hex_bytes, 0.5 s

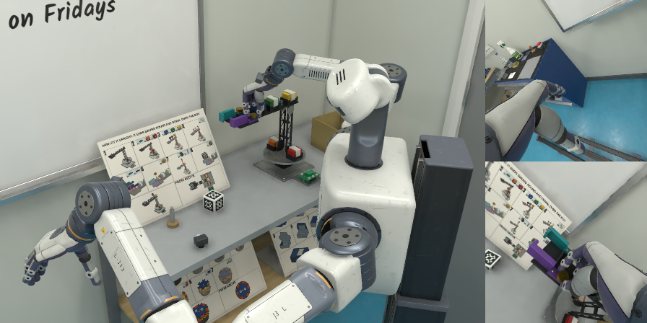R 45 745 1681, 0 100 -1, -78 1 63, 4, tips 5 32 125, 25 59 126, 7 45 69, -10 41 62, -22 40 56. L -332 707 813, 0 100 0, 98 0 -19, 96, tips 15 12 123, 21 -106 124, 4 -106 125, -13 -107 122, -28 -104 102. Base. Camera 1039, 1 48 87, 100 -1 0

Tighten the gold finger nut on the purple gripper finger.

800800800800800800E747737578098428B9824800800800800800800800800800800800800800800800000800800800800800800800800800800800800800800800800800800
